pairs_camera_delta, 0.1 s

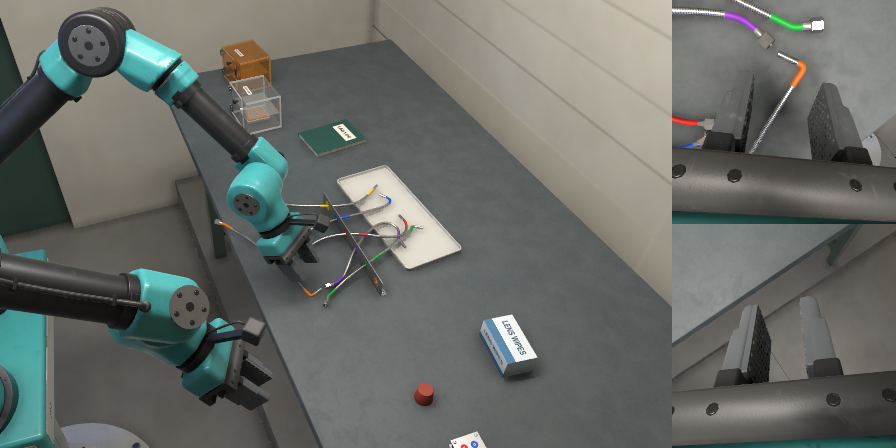R -111 229 851, 67 60 44, -3 60 -80, 26. L -66 84 1210, 45 76 48, -48 65 -59, 44. Camera 953, 4 -73 -69

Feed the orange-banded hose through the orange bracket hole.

R: position x=+0 y=+0 z=+0 | L: position x=-1 y=+8 z=+6 rotation rx=-0.4 ry=+0.1 rz=+0.6
